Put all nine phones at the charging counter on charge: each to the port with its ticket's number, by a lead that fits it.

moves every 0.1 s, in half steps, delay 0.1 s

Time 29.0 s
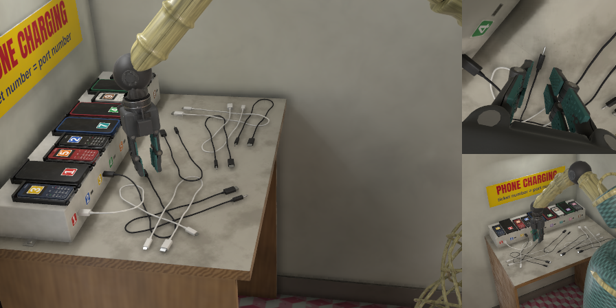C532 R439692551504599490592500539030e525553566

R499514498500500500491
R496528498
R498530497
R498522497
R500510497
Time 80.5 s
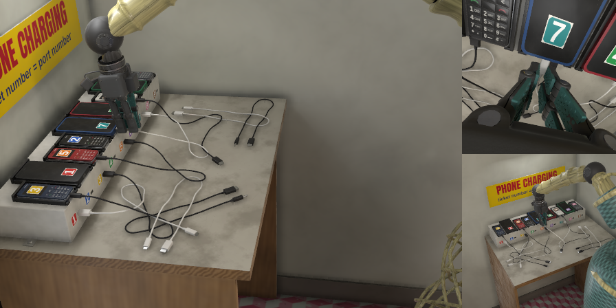C532 R427676571511599499518499598011e524562591

R493498501
R500498500500500503500
hold
hold
R500498500501500502519
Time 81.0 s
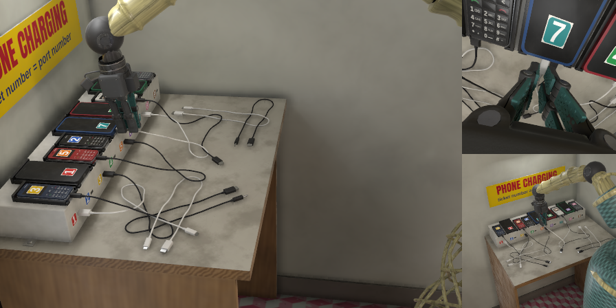C532 R427675571511599498518500598011e525561591

hold
hold
R502498499
R503488498
R506468498
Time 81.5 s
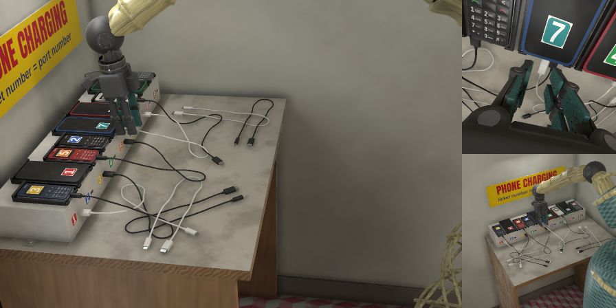C532 R427675571510599499518499598030e525560591

R509452498e514474512
R510444497
R509458498499500498500
R503480498
hold
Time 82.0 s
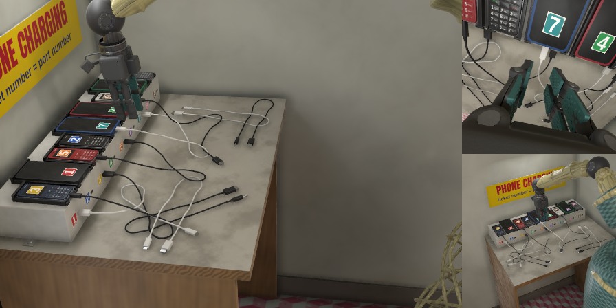C532 R429664571510599498518500598030e529554593

R500500500
hold
R502498499
hold
R502502503
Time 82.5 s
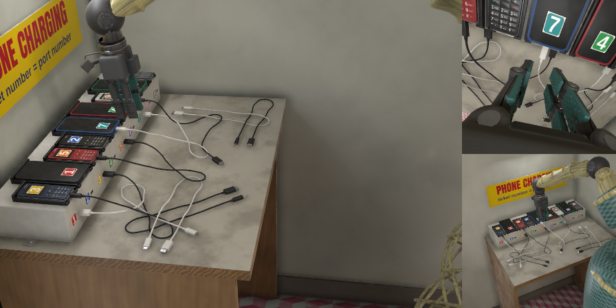C532 R429664571510599498518500598030e529554593

R509506511e500494497
R516510523500498497500e501492494
R523514536499498496500e502490493
R528518549498500494500e505486493
R535520564498500494500e507482492
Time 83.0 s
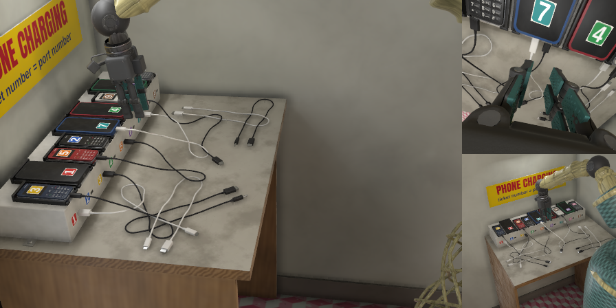C532 R434668579513599498517500599030e530551592

R538518577499500496500e508480491
R542514586500502497500e510478490
R543506594500504497500e511476489
R544500598500504500500e511474489
R543496601501506502500e511474489
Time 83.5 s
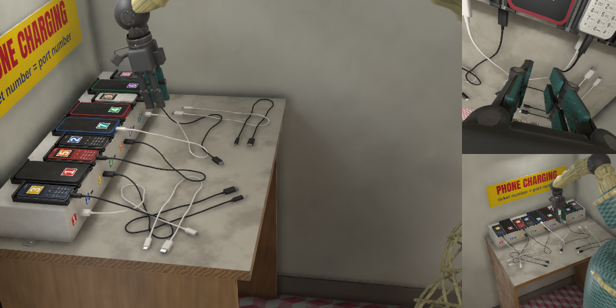C532 R445671603516599496519501598030e533545590

R542488599502506503500e513476487
R540482593502506503500e513478487
R534480582502506503500e510482490
R529480569504506505500e507482489
R524484553504506505500e505486491
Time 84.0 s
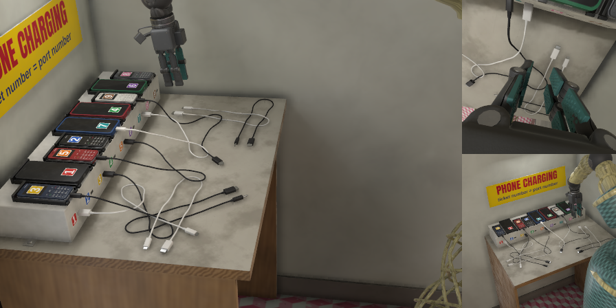C532 R454668627511599496525501597030e536539588

R516488536e504492492
R509494518e501498494
hold
hold
hold
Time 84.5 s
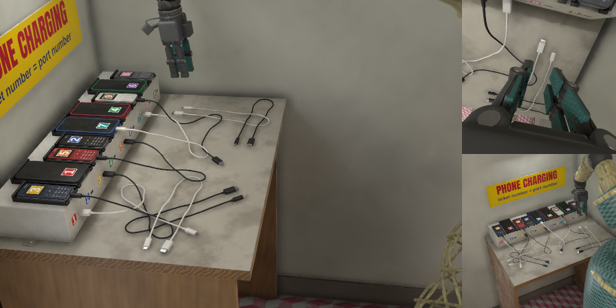C532 R457666632510599497527500596030e537538587

hold
R500522497
R500550497
R500572500
R500576500
R502570499
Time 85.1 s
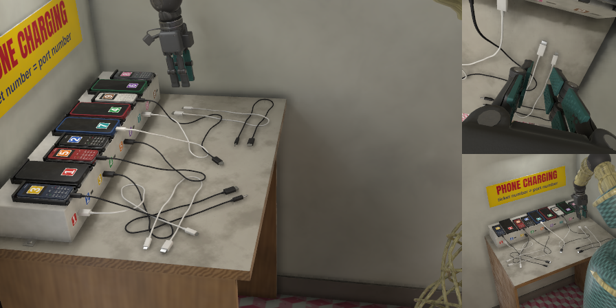C532 R457678632511599497527500596030e532545589

R500560497
R502548499
R502536499
R502520499
hold
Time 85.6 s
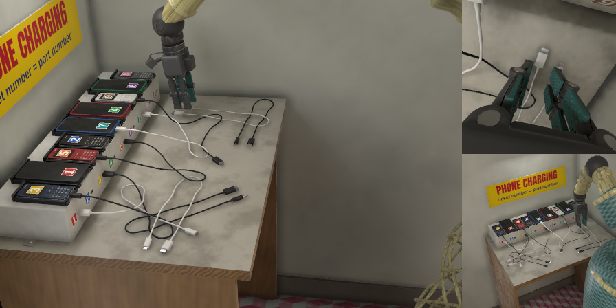C532 R457692632511599497527500596030e528553590

R500498497501500502500
hold
R500498500
hold
hold
